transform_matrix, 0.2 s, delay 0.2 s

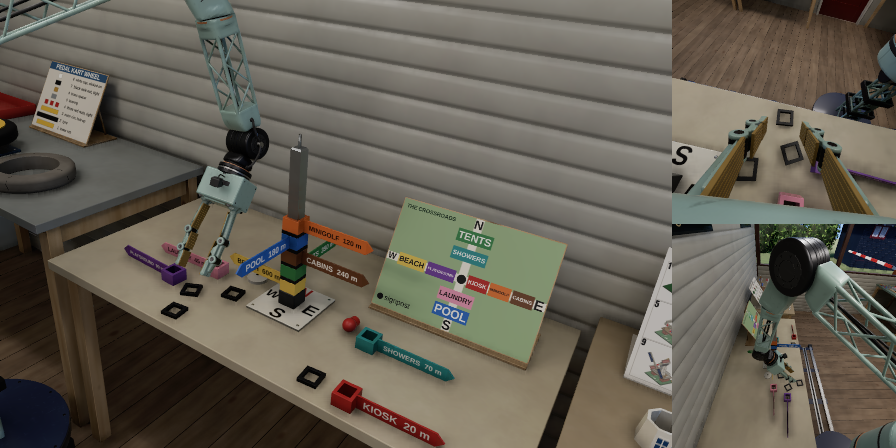R 410 -475 114, -61 -2 -80, -8 100 4, 66. Camera -446 -1371 839, 78 45 -44, 53 -84 8
matrix: -0.791 -0.084 -0.606 0.410 -0.090 0.996 -0.020 -0.475 0.605 0.039 -0.795 0.114; gripper: 0.066

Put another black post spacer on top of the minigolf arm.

matrix: -0.763 -0.119 -0.635 0.359 -0.095 0.993 -0.072 -0.471 0.639 0.005 -0.769 0.073
